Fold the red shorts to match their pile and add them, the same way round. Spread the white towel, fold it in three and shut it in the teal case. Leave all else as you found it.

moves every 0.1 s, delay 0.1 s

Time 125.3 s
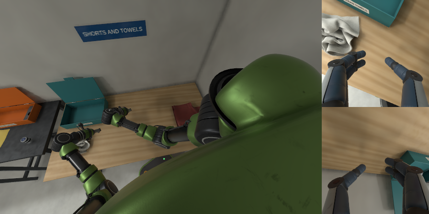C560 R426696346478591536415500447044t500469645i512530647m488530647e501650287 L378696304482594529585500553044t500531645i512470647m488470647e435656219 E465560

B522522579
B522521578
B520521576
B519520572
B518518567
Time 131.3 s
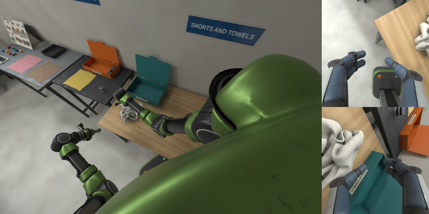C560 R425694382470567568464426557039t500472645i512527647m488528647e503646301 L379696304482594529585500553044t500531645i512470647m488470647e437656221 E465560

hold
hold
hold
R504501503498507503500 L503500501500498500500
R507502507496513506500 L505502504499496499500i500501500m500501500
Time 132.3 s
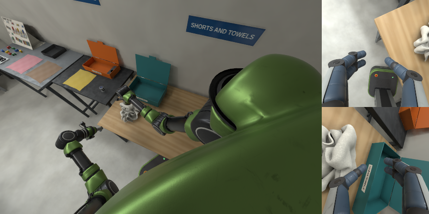C560 R430696387482570569495430571039t500472645i512527647m488528647e504645304 L382697307482595525579499561042t500530645i512471647m488471647e438656221 E465560

R513508507493521508500 L517507513499487497500t500499500i500501500m500501500
R513507507493521508500 L518508514499486496500t500496500i500503500m500503500
R513508506492521508500 L519508514499486496500t500500501i500500501m500501500
R512508505492521508500 L520508515500486496500t500497500i500503500m500502500
R512509505492521508500 L520508514500487497500t500499500i500501500m500500501
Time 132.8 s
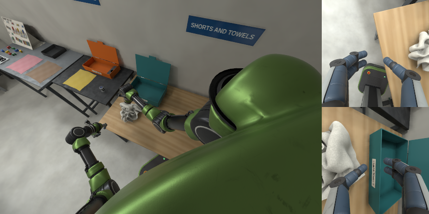C560 R435700390494576565524438575037t500472645i512527647m488527647e505644307 L388701313483597519566497575037t500527646i512473647m488473646e440656221 E465560

R512509504491521508500 L521508514501487496500t500500499m500501501
R512510503491521508500 L522508514501487496500t500501500m500501500
R512509502491521508500 L523508514502487496500
R511509501491521507500t500501500m500499500 L523508514502488496500i500501499m500501499
R511509501490521507500 L524508513502488495500t500496499i500503499m500503499
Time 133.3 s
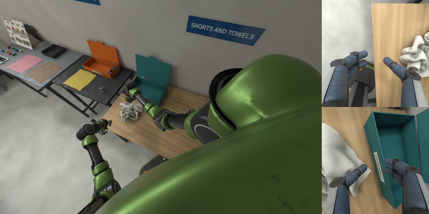C560 R439704392503583555552452570037t500473645i512526647m488527647e505643310 L397704319485597517551493586036t500527645i512474647m488474647e442656221 E465560

R510509500490521507500 L524508514503488495500t500498500i500501500m500501500
R509509500489521507500 L525508514503488495500t500496499i500503500m500503500
R509510499489521507500i500499500m500499500 L525509514504489495500t500500501i500500501m500501501
R509509499489521507500 L526509514504489495500t500497500i500502500m500502500
R508509497489521507500 L527509513504490495500t500501500i500499500m500499500
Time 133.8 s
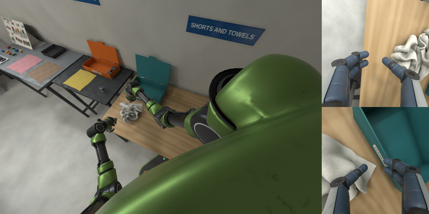C560 R443709392509591540575467557035t500473645i512526647m488526647e506642313 L406708325489598518535487593030t500524645i512477647m488477647e444657220 E465560

R507508497489521507500 L527508513505490494500t500500501i500501500m500501500
R507508497488521507500 L527508513505490494500t500499500
R506507497488521507500 L528508513506490494500t500499500
R505507497488521507500 L529508513506491494500
R504506497488520507500 L528507512506492494500i500501500
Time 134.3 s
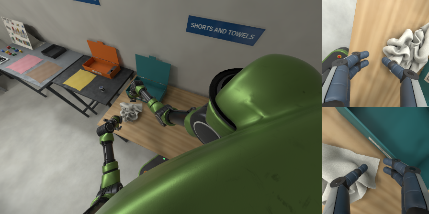C560 R446712390509597522592483536035t500473645i512526647m488525647e508641316 L417712331493597523520479596028t500523645i512478647m488478647e445657219 E465560

R503505497489518507500 L527507511506493494500
R502504497490516506500 L524506510506494494500t500496499i500503499m500503499
R501503497491514505500 L522504509506495495500t500499500i500501500m500501500
R501502497492512504500 L518503507505496495500
R501501498494510503500 L515502505504497496500
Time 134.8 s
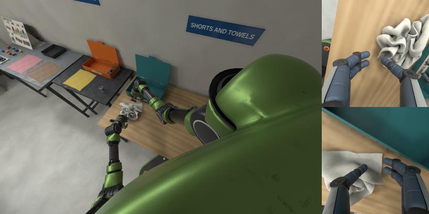C560 R446715389505600506598494517035t500473645i512526647m488525647e509640318 L426714335498596529510471595024t500521645i512479646m488479646e446657218 E465560

R501500499496506502500 L510501503
hold
Lt500501500
L501500499
hold
hold
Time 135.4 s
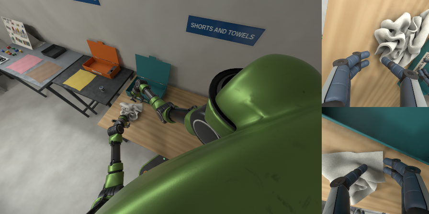C560 R446715389502600500600498508035t500473645i512526647m488525647e509640319 L430715337501595533507467594026t500522645i512479646m488479646e447657218 E465560

hold
R500499498
L500499498
L499499498
R500499498
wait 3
R500502498500501500500 L501502500
R500506498 L501504501500499500500
